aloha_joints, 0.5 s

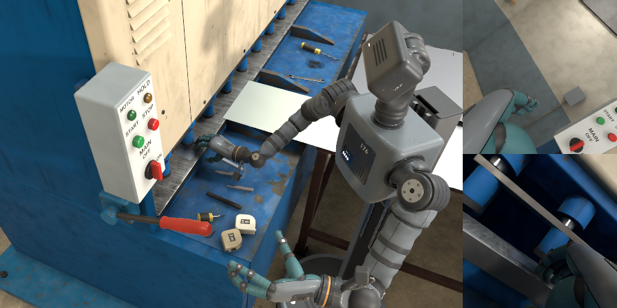R joints -17 43 -16 91 -60 -62 117, 396 -465 46, 50 -53 -68, 46 -50 73, 47, tips 15 18 125, 21 78 126, 4 81 126, -12 77 122, -28 78 109. L joints 31 16 29 113 73 -77 62, 487 208 454, 28 -95 10, -96 -29 1, 96, tips 15 12 123, 21 -106 124, 4 -106 125, -13 -107 122, -28 -104 102. Torso joints 728. Camera 701 614 1200, -25 -65 -72, -93 36 1
[0.535, 0.277, 0.512, 1.975, 1.282, -1.346, 1.076, 1.00, 0.015, 0.012, 0.123, 0.021, -0.106, 0.124, 0.004, -0.106, 0.125, -0.013, -0.107, 0.122, -0.028, -0.104, 0.102, -0.288, 0.743, -0.285, 1.594, -1.051, -1.076, 2.034, 0.49, 0.015, 0.018, 0.125, 0.021, 0.078, 0.126, 0.004, 0.081, 0.126, -0.012, 0.077, 0.122, -0.028, 0.078, 0.109, 0.728]

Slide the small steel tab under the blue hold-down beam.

[0.536, 0.280, 0.516, 1.981, 1.285, -1.349, 1.082, 1.00, 0.015, 0.012, 0.123, 0.021, -0.106, 0.124, 0.004, -0.106, 0.125, -0.013, -0.107, 0.122, -0.028, -0.104, 0.102, -0.399, 0.792, -0.257, 1.853, -0.955, -1.195, 1.898, 0.45, 0.015, 0.012, 0.125, 0.021, 0.078, 0.126, 0.004, 0.073, 0.124, -0.013, 0.082, 0.121, -0.028, 0.084, 0.109, 0.728]
